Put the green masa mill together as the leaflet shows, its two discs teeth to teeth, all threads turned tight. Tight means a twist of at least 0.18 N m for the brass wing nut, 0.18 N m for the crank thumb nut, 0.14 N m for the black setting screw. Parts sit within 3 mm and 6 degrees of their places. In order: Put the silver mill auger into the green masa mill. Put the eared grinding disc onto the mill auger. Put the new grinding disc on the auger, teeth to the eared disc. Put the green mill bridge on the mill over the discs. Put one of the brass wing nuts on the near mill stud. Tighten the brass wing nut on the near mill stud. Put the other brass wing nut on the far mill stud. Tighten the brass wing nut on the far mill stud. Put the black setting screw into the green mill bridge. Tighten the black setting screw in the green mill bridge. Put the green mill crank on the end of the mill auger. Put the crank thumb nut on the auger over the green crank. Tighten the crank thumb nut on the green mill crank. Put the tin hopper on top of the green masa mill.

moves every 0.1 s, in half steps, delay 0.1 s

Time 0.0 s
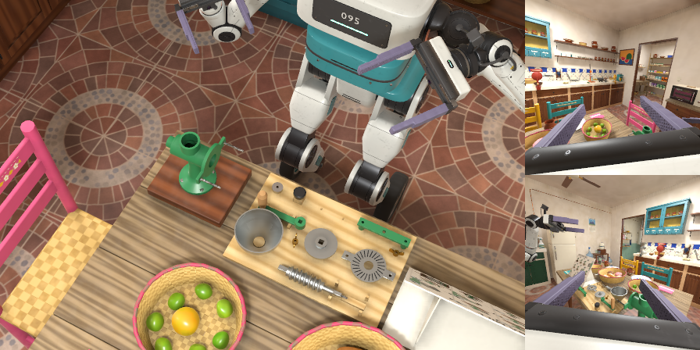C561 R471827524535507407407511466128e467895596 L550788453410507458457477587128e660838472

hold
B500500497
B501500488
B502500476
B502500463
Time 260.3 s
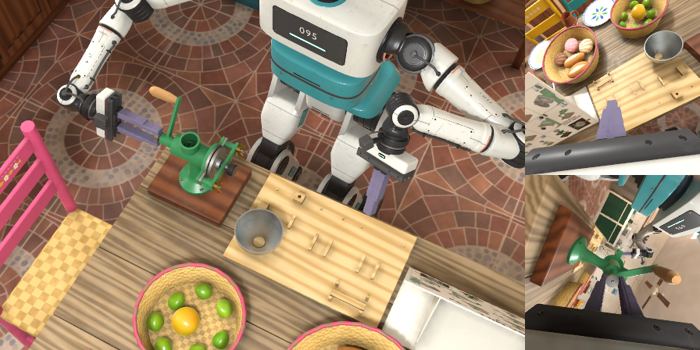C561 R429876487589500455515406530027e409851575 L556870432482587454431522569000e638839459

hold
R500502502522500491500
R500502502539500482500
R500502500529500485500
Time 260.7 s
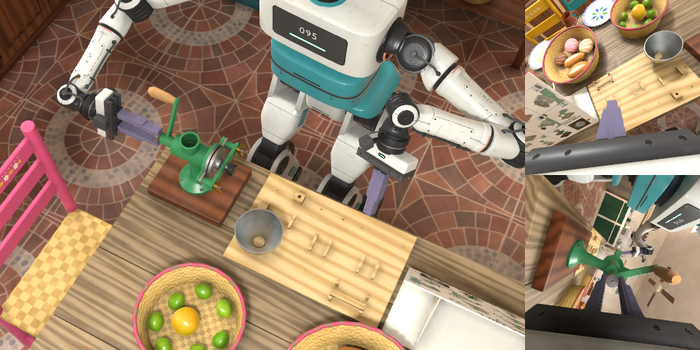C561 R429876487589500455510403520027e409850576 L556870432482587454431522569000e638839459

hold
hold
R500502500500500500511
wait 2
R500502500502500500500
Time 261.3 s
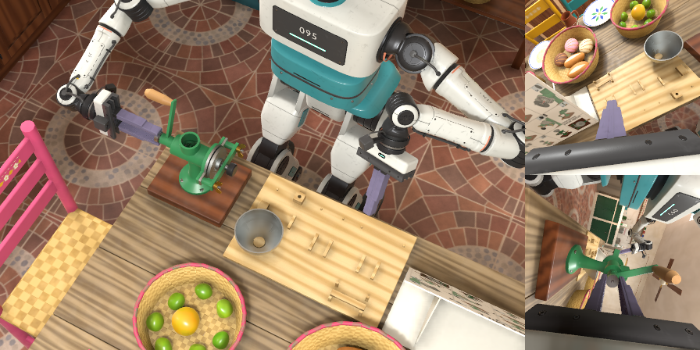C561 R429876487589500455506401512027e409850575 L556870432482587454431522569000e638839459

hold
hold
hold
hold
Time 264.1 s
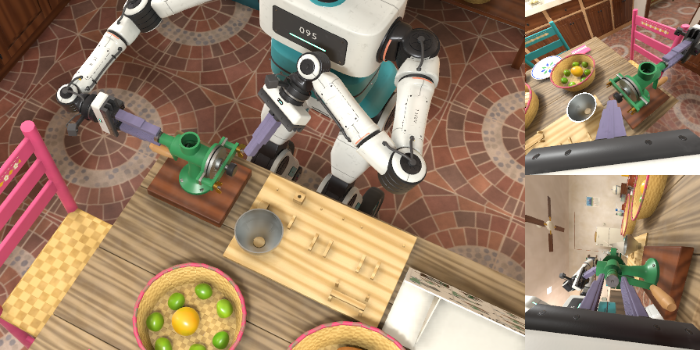C561 R429876487590500456498600495038e413861576 L483863469445574461445503583000e566833439

R500500500408500546500e500504498 L413508568500504506500e410484538
R500500500443500529500e506514498 L417522564502506506500e420506540
L425538559
R502500500498500500500 L432558553
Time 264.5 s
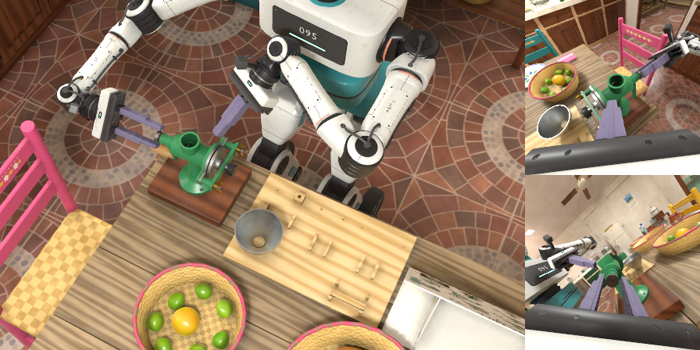C561 R429876487590500456470574439038e414863576 L464866484441571462447501585000e545830448

L436572551500502502500
L438580549
L440580545
L444576540
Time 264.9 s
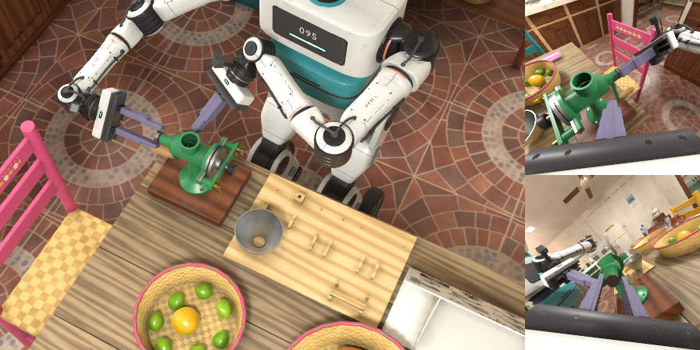C561 R429876487590500456470573439038e415864576 L449880495440570462448501585000e532837458

L449568532
L455556514
L464544494
L473532483
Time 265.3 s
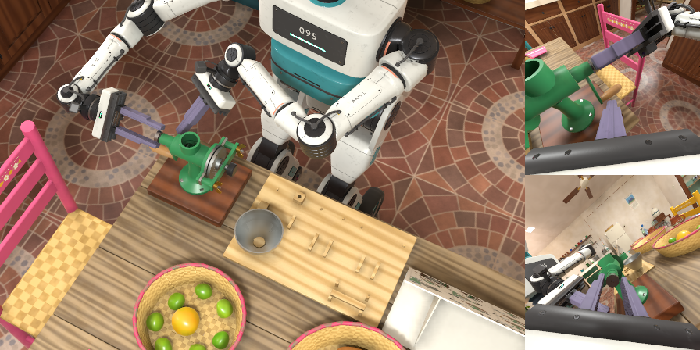C561 R429876487590500456470573439038e414864576 L438895501440570462448501585000e525844468

L479520479
L483510479
L487506477
L491504478
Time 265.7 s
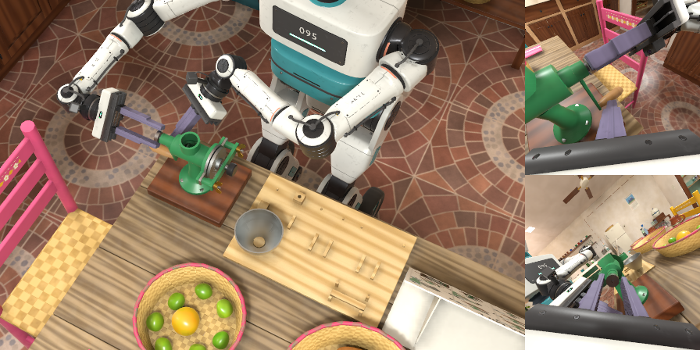C561 R429876487590500456470573439038e414864576 L433900498439570463448500585000e525846468

L491504480
L491502484
L491502484
L493502484
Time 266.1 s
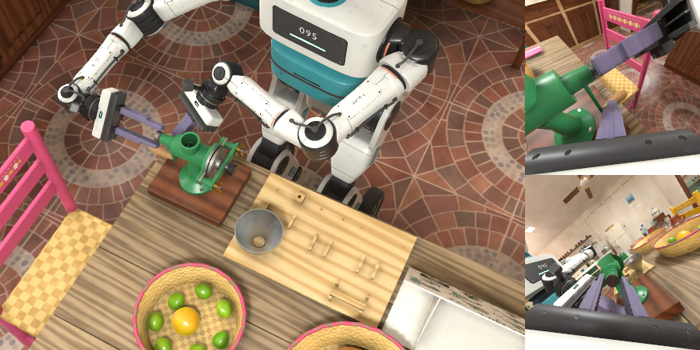C561 R429876487590500456470573439038e415864576 L431901493439570463448500585000e526846467

L493502486
L495502488
L496500492
hold
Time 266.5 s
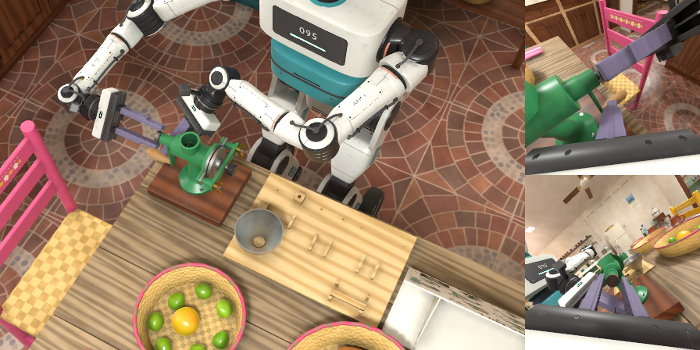C561 R429876487590500456470573439038e415864576 L429901490439570463448500585000e527846466

hold
hold
R500500500500500500462
hold
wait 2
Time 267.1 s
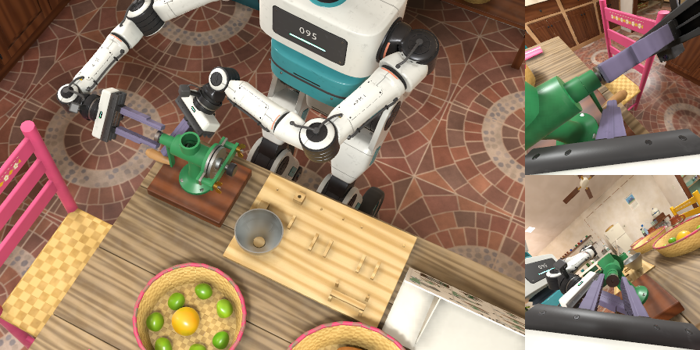C561 R429876487590500456470573439037e415864576 L429901490439570463448500585000e527846466

hold
hold
R500500500521500489500
R500500500561500469500
R500500500590500456500
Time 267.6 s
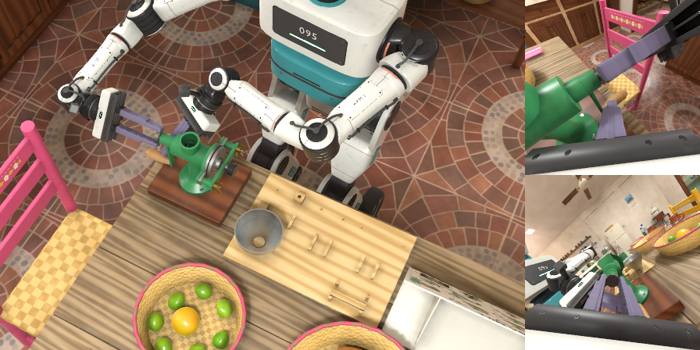C561 R429876487590500456472578443029e414864576 L429901490439570463448500585000e527846466

R498500500596500452500
R498500500598500450500 L498502498
R498500500600500448500
R498502500600500448500
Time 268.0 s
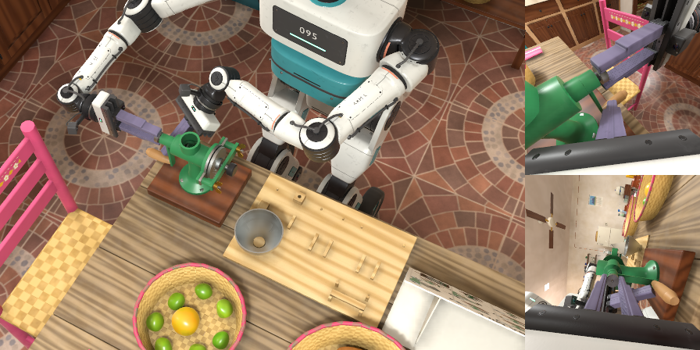C561 R429876487589500455505600509027e413861576 L429901490439570463448500585000e527846466

R498502500600500448500
R498502500580500460500
R500502500539500482500
R500500500510500494500
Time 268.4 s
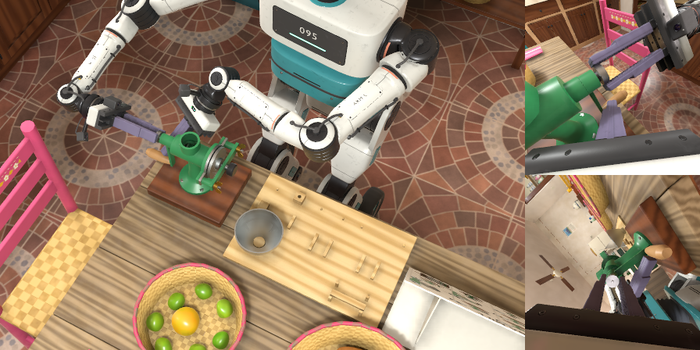C561 R429876487589499455535564568030e412858576 L429901490439570463448500585000e527846466

hold
hold
R500500500527500487500
R500500500547500476500
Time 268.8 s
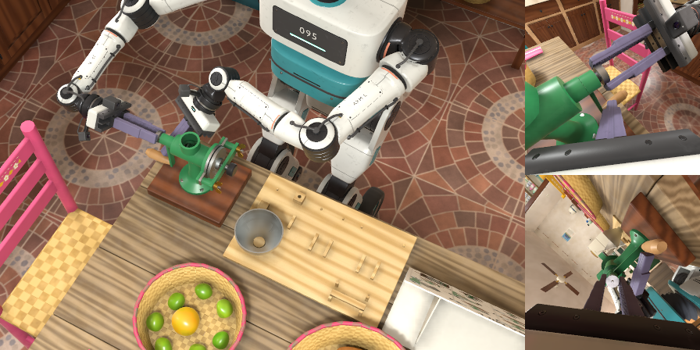C561 R429876487589499455536560571029e412858576 L429901490439570463448500585000e527846466

R500500500535498484500
hold
hold
hold
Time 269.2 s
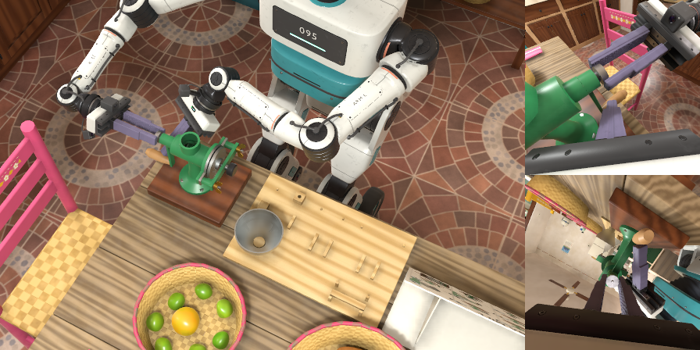C561 R429876487589500455541538583027e411857576 L429901490439570463448500585000e527846466

R500502502527500485500
R500502502549500474500
R500502500537500482500
R500502500514498495500
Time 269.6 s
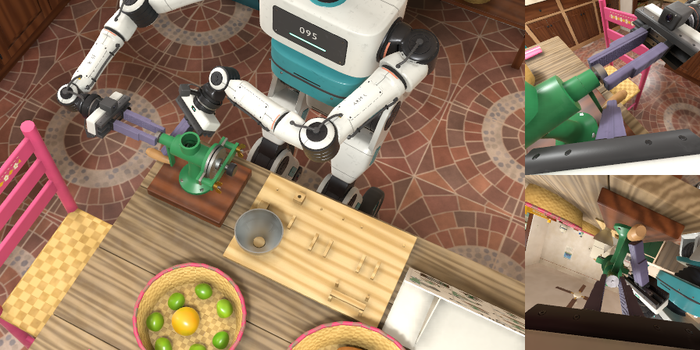C561 R429876487589499455545520587029e411856576 L429901490439571463448500586000e527846466

hold
hold
R498500502502500498500
R496500504
hold
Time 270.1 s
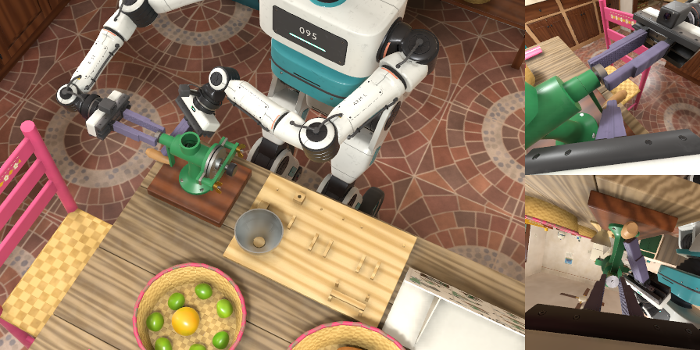C561 R429876487589500455544513589029e411856576 L429901490439571463448500586000e527846466

R496500502502500500510
R496500502502500500509
R496500502502500498500
hold
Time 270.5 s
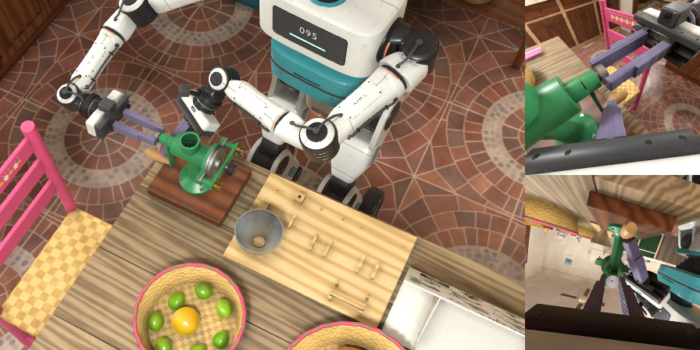C561 R429876487589500455544513589029e411856576 L429901490439570463448500585000e527846466

hold
hold
R492500504 L506494504
R482500509 L514486509
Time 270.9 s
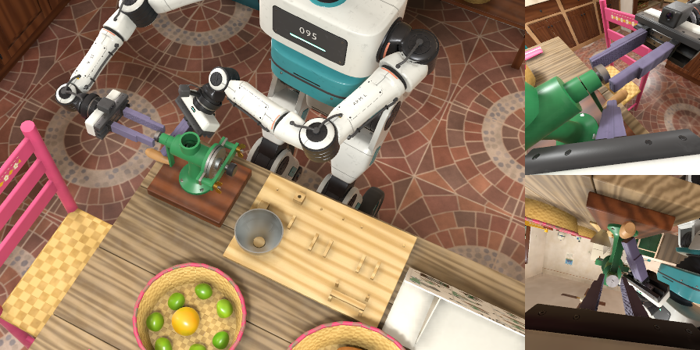C561 R428876488589500455544512589038e411856576 L429901490439570463448500585000e527846466

R473498513498502506500 L523472513
R471494515491504516500 L533462519500500500526
R477490513483506529500 L541452520502498500500
R486486507474508539500 L547446516502498498500e509470482
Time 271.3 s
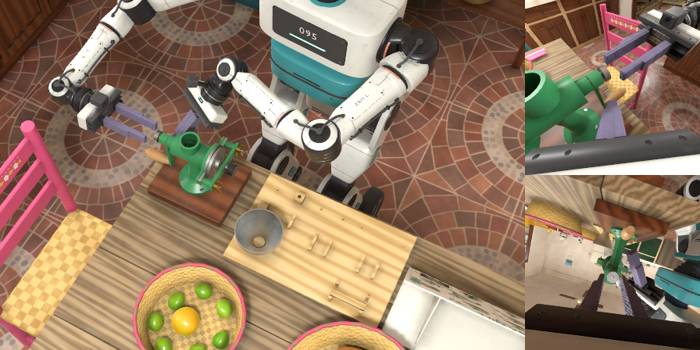C561 R423876490588505453545519587038e410854577 L435894493439570463448500586000e528844464

R494482504472508547500 L558438509504498496500
R496482502470506551500 L566432501506496496500
R496482502472502553500 L572428493506496494500
R496482502474500553500 L573426489506496494500
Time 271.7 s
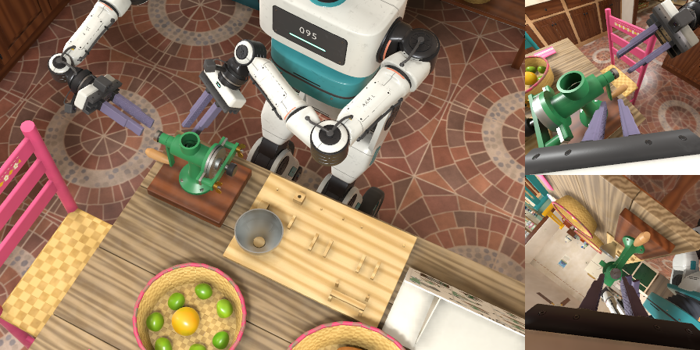C561 R421872491581524446536553577038e408848588 L448880495441573465447497585026e531837459

R496482504474498553500 L571432479508494494500
R494482504476496553500 L570444467508494494500e548458460
R494482502478494553500e502464534 L565462445506496494500e568454453
R494482504480492553500 L559476425506496494500e584478450
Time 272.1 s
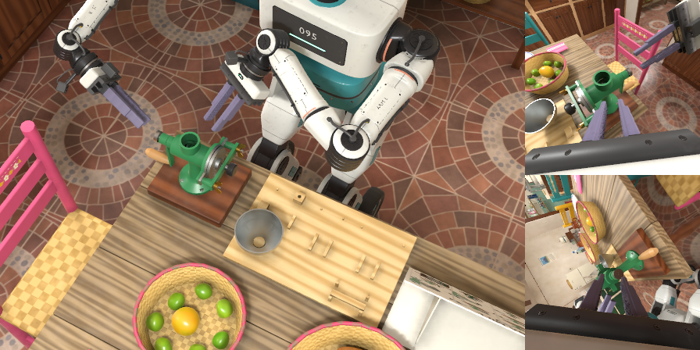C561 R420868492568544441507576565038e409841598 L464866489444576467444495583026e540830451

R494480504482490553500e503478520 L558484412506494494500e594496452
R494480504484486553500e503482518 L558492406506494494500
R494482504488484554500e503482516 L556492406506496494500
R492480506490484556500 L556492408506496494500
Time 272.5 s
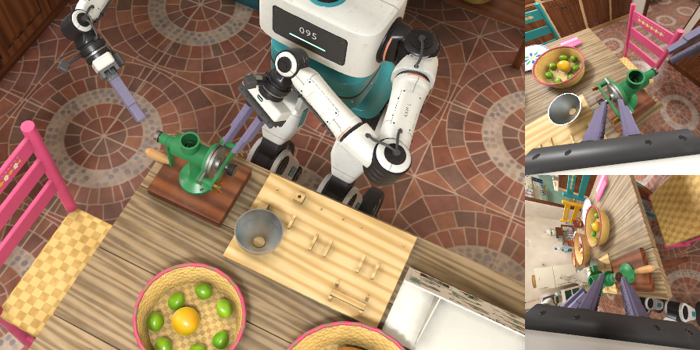C561 R419864492552560439469579552038e409835603 L476863470448580469441493580026e561828441

R494480506492482554500 L554500410506496494500
R492478506492480554500 L552514410506496496500
R492480506496476554500 L548532414506496496500
R492480506500476554500 L546548418506494494500e576536503
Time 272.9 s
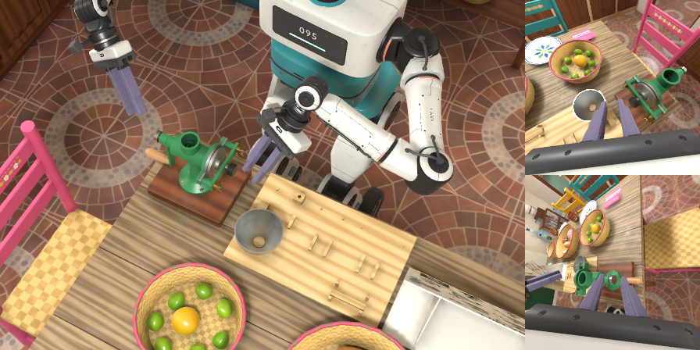C561 R417859494532574440432562540038e410832605 L488865450452583472439490579026e583831437

R492478506502476554500 L544558418504494494500
R492478506504474552500 L544560420504496494500
R494478508506474548500 L543558424506496494500
R494478506508474544500 L539554430506494496500
